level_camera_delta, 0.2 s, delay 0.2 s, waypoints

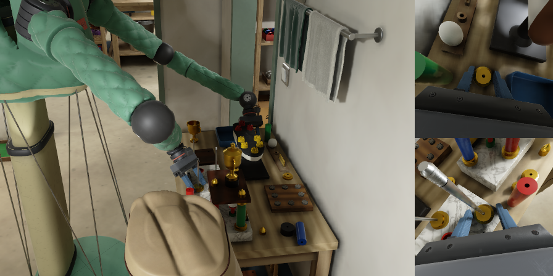R -40 923 1364, 52 77 -38, -60 1 -80, 55. L 216 963 1803, 9 76 -64, -99 0 -15, 42. Base. Camera 980, 0 46 89, 100 0 0

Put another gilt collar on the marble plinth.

R498496502501500501500 L501494500500501500490 B500500500
